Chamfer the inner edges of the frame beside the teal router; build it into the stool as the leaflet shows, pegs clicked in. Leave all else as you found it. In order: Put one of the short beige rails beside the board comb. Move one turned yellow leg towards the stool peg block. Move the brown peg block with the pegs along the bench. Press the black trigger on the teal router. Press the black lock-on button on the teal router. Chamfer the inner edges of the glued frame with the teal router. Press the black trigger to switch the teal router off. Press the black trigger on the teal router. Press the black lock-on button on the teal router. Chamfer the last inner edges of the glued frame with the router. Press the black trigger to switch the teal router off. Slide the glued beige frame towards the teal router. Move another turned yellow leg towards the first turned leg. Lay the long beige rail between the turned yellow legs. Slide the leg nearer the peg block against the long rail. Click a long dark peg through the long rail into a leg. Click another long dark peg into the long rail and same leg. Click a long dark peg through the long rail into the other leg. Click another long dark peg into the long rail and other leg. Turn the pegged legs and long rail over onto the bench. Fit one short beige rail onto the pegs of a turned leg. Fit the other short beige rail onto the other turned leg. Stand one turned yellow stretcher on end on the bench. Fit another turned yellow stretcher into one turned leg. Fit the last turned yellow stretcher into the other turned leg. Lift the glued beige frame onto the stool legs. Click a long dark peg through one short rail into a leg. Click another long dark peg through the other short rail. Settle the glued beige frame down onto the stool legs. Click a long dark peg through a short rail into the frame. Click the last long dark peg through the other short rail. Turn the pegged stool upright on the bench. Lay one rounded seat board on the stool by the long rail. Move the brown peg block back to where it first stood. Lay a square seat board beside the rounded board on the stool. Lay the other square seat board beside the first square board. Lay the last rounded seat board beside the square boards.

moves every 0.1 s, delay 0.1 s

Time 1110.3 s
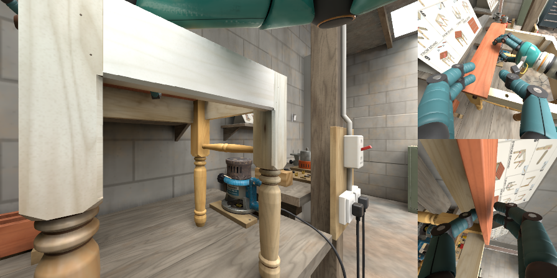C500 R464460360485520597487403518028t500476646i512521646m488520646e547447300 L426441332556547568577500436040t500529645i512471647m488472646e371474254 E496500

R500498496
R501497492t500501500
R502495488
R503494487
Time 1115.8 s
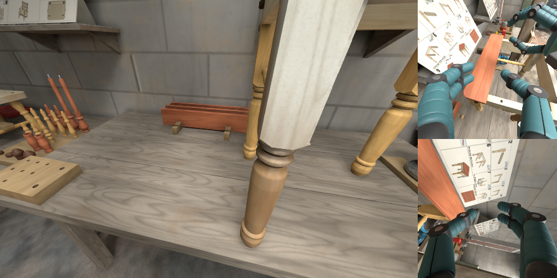C532 R570432333564520574506403522035t500473646i512525647m488525647e574457241 L531433352588547502502500400054t500536648i512465648m488465648e436464338 E546532

Lt500557478i500446484m500446484
Lt500536480i500458481m500459481
Lt500517487m500479486
Lt500508493
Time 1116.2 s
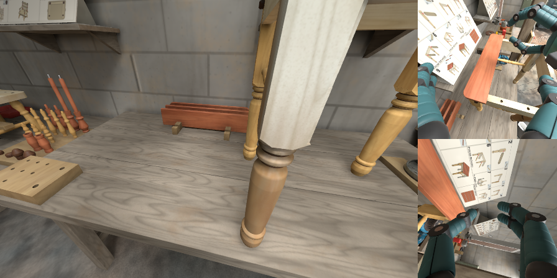C532 R570432333564520574506403522035t500473646i512525647m488525647e574457241 L531433352588547502502500400126t500594632i512404633m488403633e436464338 E546532

Lt500506495
Lt500503497
L497503500t500496504i500505503m500506504
L486512501500500501500t500488510i500513508m500513509
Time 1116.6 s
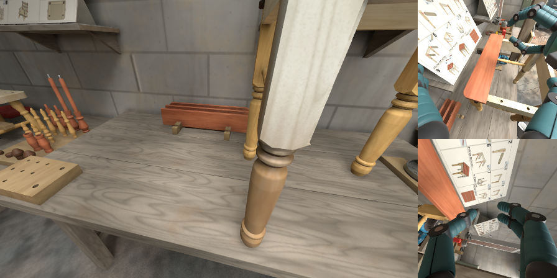C532 R570432333564520574506403522035t500473646i512525647m488525647e574457241 L531433352588547502502500400126t500602626i512398629m488399629e436464338 E546532

L472523501500501502500t500488510m500513509
L460534502500501502500t500487510i500511507m500511507
L453541501500501503500t500494505i500507505m500508505
L450543501500502504500t500495504i500506504e461537481
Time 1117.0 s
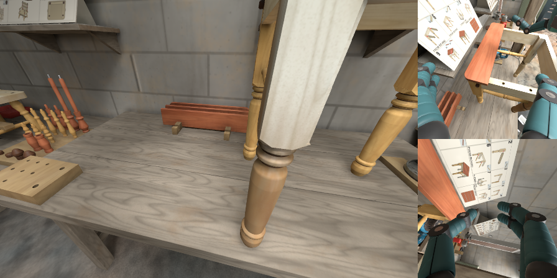C532 R570432333564520574506403522035t500473646i512525647m488525647e574457241 L517445352587549501501500400126t500588638i512412638m488413639e424471335 E546532

L450543501500502504500t500496502i500503502m500505503e469540480
L450544502500501504500t500498501i500502501m500501501
L449545502500502504500
L449544501501502504500
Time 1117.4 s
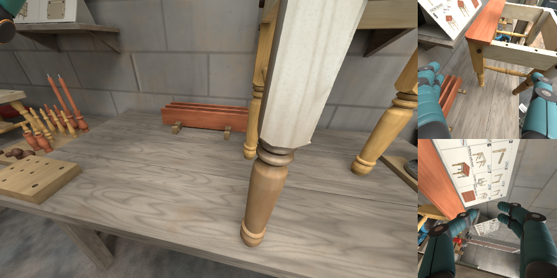C532 R570432333564520574506403522035t500473646i512525647m488525647e574457241 L495463353585553500499501400126t500584640i512416641m488417642e408488326 E546532

L449544500500502504500
L450543500500501504500
L450544500500501504500
L449544498500502504500e473515463
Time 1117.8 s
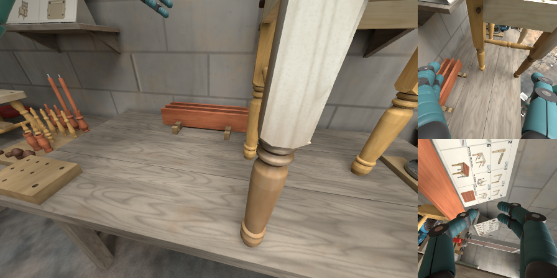C532 R570432333564520574506403522035t500473646i512525647m488525647e574457241 L472483353582558499498502400126t500584640i512416641m488416641e398503312 E546532

L449542496500502504500e465502460
L448541495501502506500e467496463
L448541494501503508500e469490466
L449540493501503509500e471485468
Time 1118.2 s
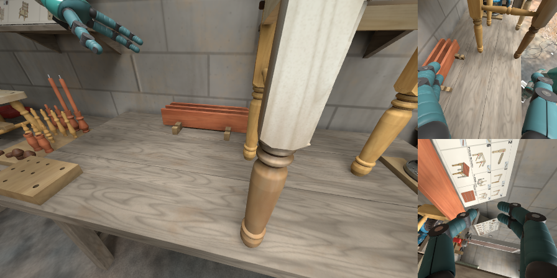C532 R570432333564520574506403522035t500473646i512525647m488525647e574457241 L449502351577563497494502400126t500584640i512416641m488416641e385507296 E546532

L449539492501503509500e475485469
L449538490501503509500e482490473
L448538489500503509500e482486473
L448538489500503509500e485486477
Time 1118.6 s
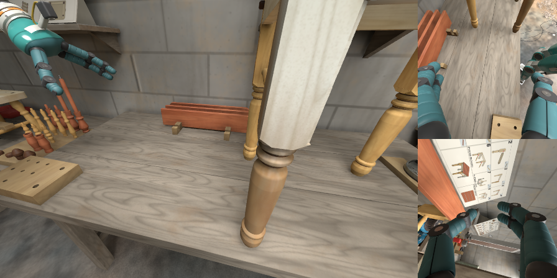C532 R570432333564520574506403522035t500473646i512525647m488525647e574457241 L426520347568573494489503401126t500584640i512416641m488416641e375502282 E546532

L447539489501504509500
L448538488502504509500
L448538488501503510500
L449537489501503509500
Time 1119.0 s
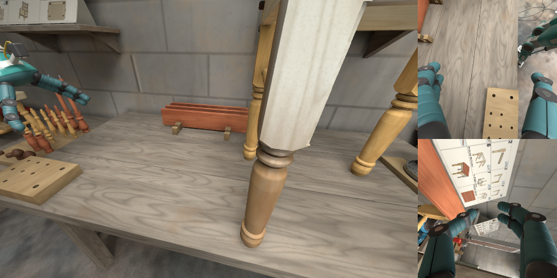C532 R570433333564520574506403522035t500473646i512525647m488525647e574458241 L402537342558581492483502401126t500584640i512416641m488416641e370498273 E546532

L449538489501503509500
L449538488501503509500
L451536489501503509500
L459530491501502508500
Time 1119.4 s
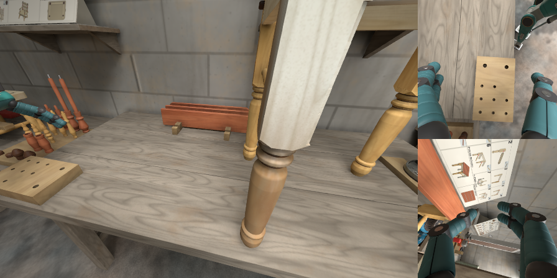C532 R570432333564520574506403522035t500473646i512525647m488525647e574458241 L379554336546588491479501402126t500584640i512416641m488416641e369498269 E546532

L471522494501502506500
L485511497
hold
L500500500500500501500
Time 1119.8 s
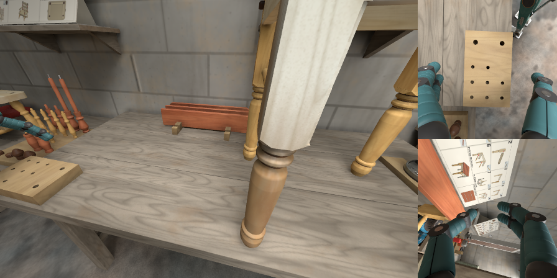C532 R570432333564520574506403522035t500473646i512525647m488525647e574458241 L368562334540591490476500403126t500584640i512416641m488416641e369498270 E546532

hold
L501502500
L502509499
L503517498500499501500
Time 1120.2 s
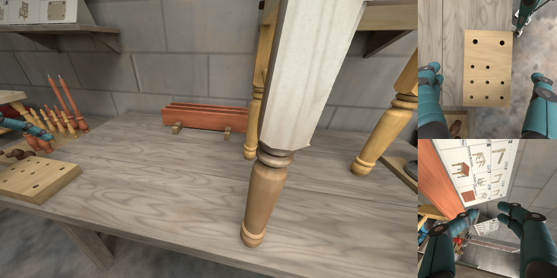C532 R570432333564520574506403522035t500473646i512525647m488525647e574458241 L368563334540591490476500403126t500584640i512416641m488416641e369498270 E546532

L504523497
L504526496500499501500
L503523497
L501517499
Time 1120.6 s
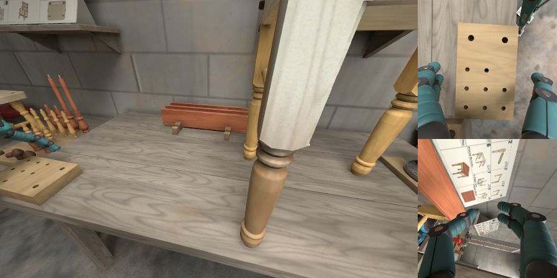C532 R570432333564520574506403522035t500473646i512525647m488525647e574458241 L370573333539592491478500403126t500584640i512416641m488416641e371503269 E546532

L500515500
L500515500
L500513500
L500509500
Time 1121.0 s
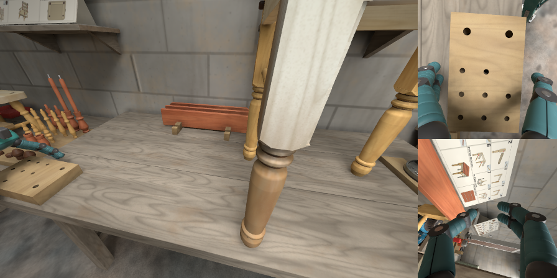C532 R570432333564520574506403522035t500473646i512525647m488525647e574458241 L370580332539592491478500403126t500584640i512416641m488416641e373506271 E546532

hold
hold
L500500500t500499501m500503502
Lt500495503i500504503m500507504
Lt500494503m500508504
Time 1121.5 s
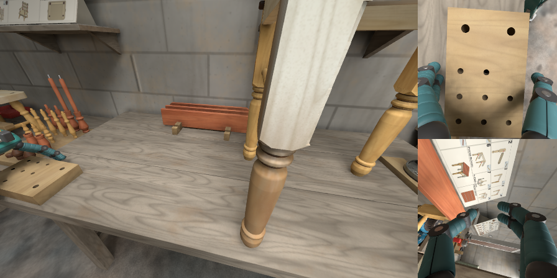C532 R570432333564520574506403522035t500473646i512525647m488525647e574458241 L370582332539592491478500403126t500584640i512416641m488417642e374507271 E546532

Lt500494503i500505503m500507504
Lt500496502i500506503m500506502
Li500506503m500501500
Lt500498501
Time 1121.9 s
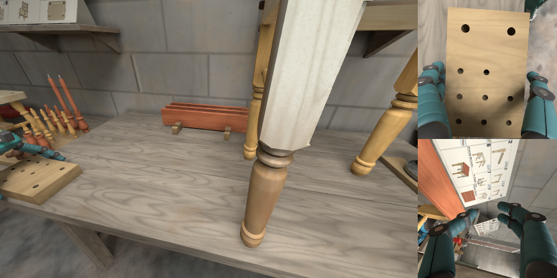C532 R570432333564520574506403522035t500473646i512525647m488525647e574458241 L370582333539592491478500403126t500578644i512421644m488424646e374507271 E546532

Lt500498502i500504502m500499500
Lt500496501i500504501m500498500
Lt500495501i500506501
Lt500495500i500505500
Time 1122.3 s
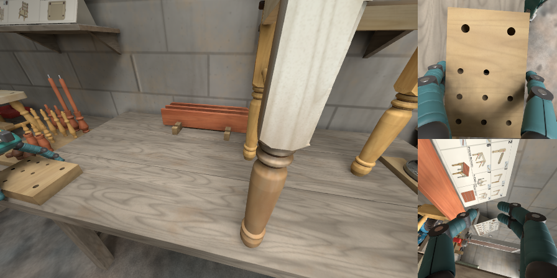C532 R570432333564520574506403522035t500473646i512525647m488525647e574458241 L370582332539592491478500403126t500575646i512427647m488423645e374507271 E546532

Lt500496500i500499500
Lt500497499
Lt500497500
Lt500497500m500501500
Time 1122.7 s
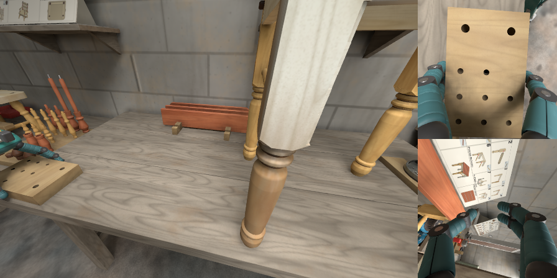C532 R570432333564520574506403522035t500473646i512525647m488525647e574458241 L370582332538592491478500403126t500569646i512427646m488422645e374507271 E546532

Lt500495502i500507502m500510503
Lt500482504i500517504m500520506
Lt500468504i500527506m500528507
Lt500465503i500528505m500527506
Lt500464502
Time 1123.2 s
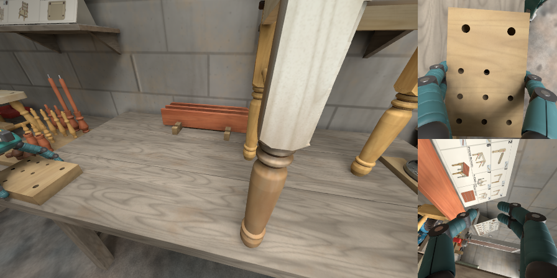C532 R570432333564520574506403522035t500473646i512525647m488525647e574458241 L370581333538592491477500403120t500567646i512431647m488429647e374507271 E546532

hold
hold
Lt500465502i500527505
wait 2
L500492500
L501483500
L503473501
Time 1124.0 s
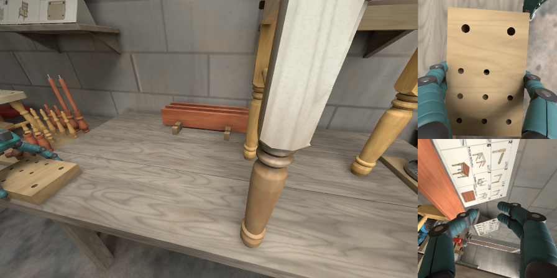C532 R570432333564520574506403522035t500473646i512525647m488525647e574458241 L370580332538592490478499403119t500566646i512430647m488429647e374506271 E546532

L506468501
L518473502
L532481502
L545489503
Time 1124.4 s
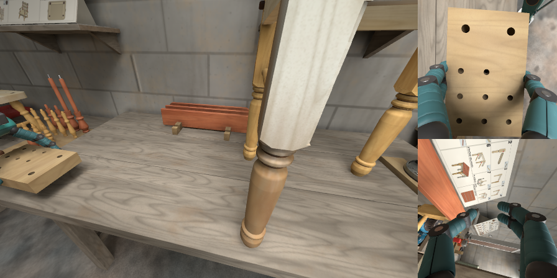C532 R570432333564520574505403522035t500473646i512525647m488525647e574457241 L376569333538592491478500403119t500566646i512430647m488429647e371502267 E546532

L553494504500499499500
L557497504
L557497504i500528504m500523505
L556497503
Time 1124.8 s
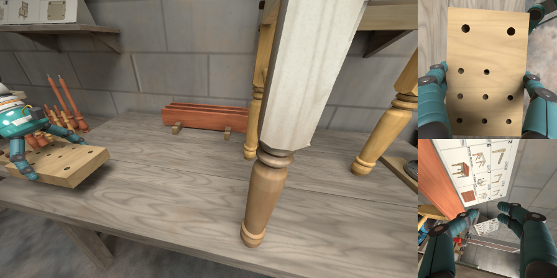C532 R570432333564520574506403522035t500473646i512525647m488525647e574457241 L399567334539592491479500402119t500566647i512431647m488430647e372506265 E546532

L556496502500499499500
L555497500
L554498498
L555499497
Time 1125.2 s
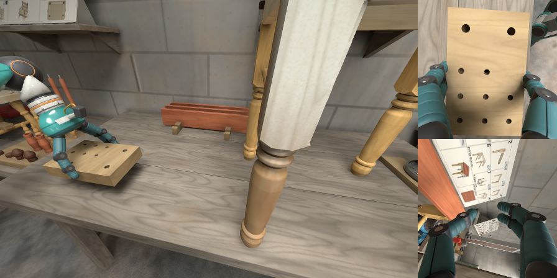C532 R570432333564520574506403522035t500473646i512525647m488525647e574457241 L424566335539592492480500402119t500566647i512431647m488430647e376512268 E546532

L555500495
L555501492
L556501489
L556502487
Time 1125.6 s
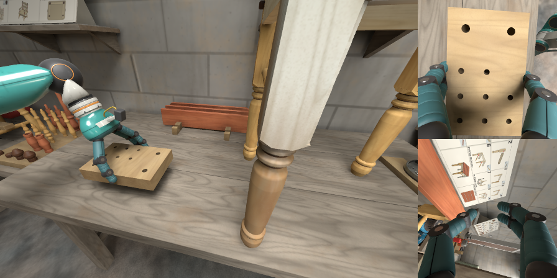C532 R570432333564520574506403522035t500473646i512525647m488525647e574457241 L449567332539592492480500402119t500566646i512431647m488430647e383518274 E546532

L555503485
L555504483e528522510
L554504481
L554505480
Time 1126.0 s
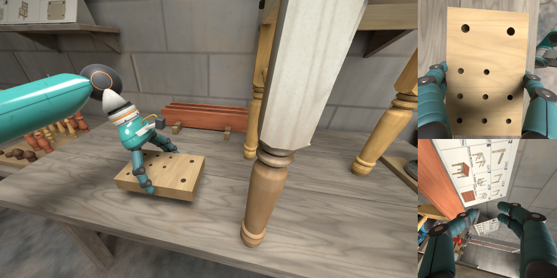C532 R570432333564520574506403522035t500473646i512525647m488525647e574457241 L474570325540591492480500402119t500566646i512431647m488429647e394526280 E546532

L551504482
L543503484t500464502m500522505
L531502489
L516500494
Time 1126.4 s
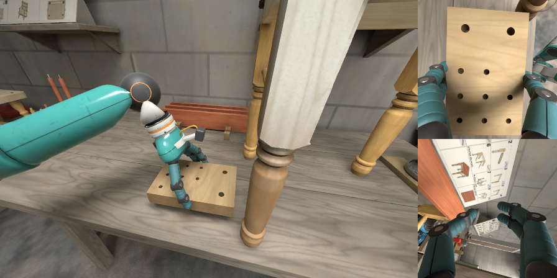C532 R570432333564520574506403522035t500473646i512525647m488525647e574457241 L495572317540591492480500402119t500566647i512430647m488429647e408534284 E546532

L504499498
hold
hold
L499504500499500500500
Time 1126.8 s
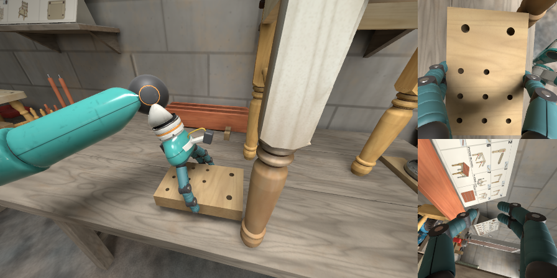C532 R570432333564520574506403522035t500473646i512525647m488525647e574457241 L497572316540591492480500402119t500566647i512430647m488429647e411535284 E546532

L499511501498500501500
L499513501
L500511500
L499510500
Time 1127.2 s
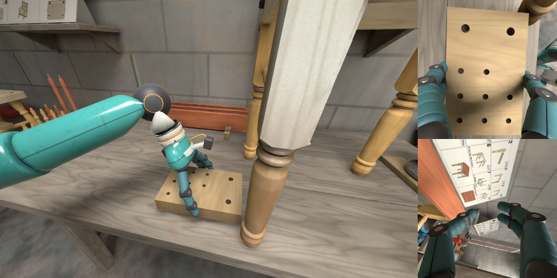C532 R570432333564520574506403522035t500473646i512525647m488525647e574457241 L497577317539591490480498402119t500566647i512430647m488429647e411536284 E546532

L499508500
L499505500i500529505m500521505
L500502500
L500501500
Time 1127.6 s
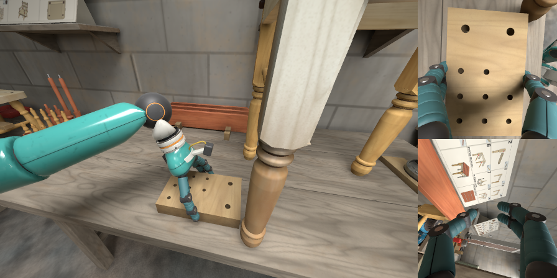C532 R570432333564520574506403522035t500473646i512525647m488525647e574457241 L497581317539591490480498402119t500566646i512430647m488429647e411536283 E546532

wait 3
L500503500t500482503i500515504m500510503
Lt500501500i500500501m500500501
L500502500499500501500t500501500i500499500m500499500
Lt500502500i500498500m500498500
Lt500502501i500497500m500498500
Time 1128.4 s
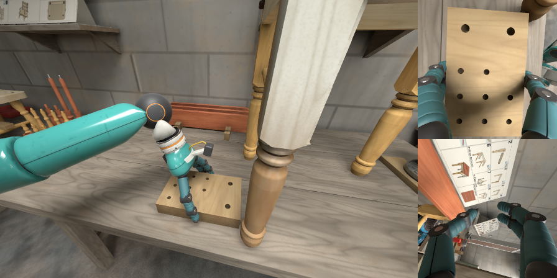C532 R570432333564520574506403522035t500473646i512525647m488525647e574457241 L497581317539592490480498402125t500569646i512428647m488426646e412536283 E546532

Lt500508499i500492497m500494497
Lt500514494i500489494m500488493
Lt500513494i500492495m500488492
Lt500507495m500495496
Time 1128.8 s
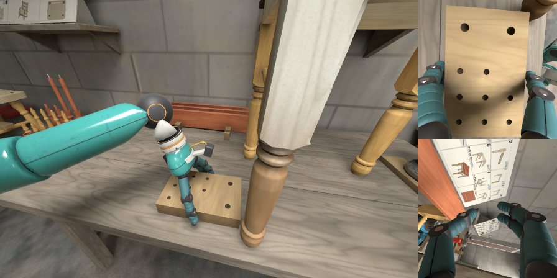C532 R570432333564520574506403522035t500473646i512525647m488525647e574457241 L497581317539592490480497402126t500577645i512421644m488420643e412536283 E546532

Lm500501501
Lm500503502
Lm500503502
hold
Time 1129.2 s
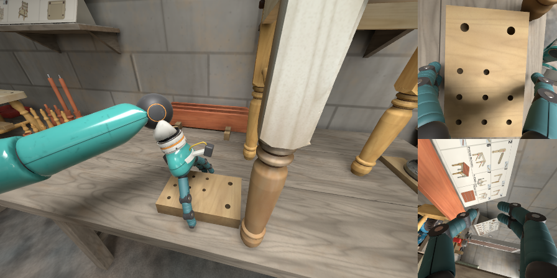C532 R570432333564520574506403522035t500473646i512525647m488525647e574457241 L497581317539592490480497402126t500584640i512417641m488415640e412536283 E546532

hold
L500499500
hold
L500498500
L500496500
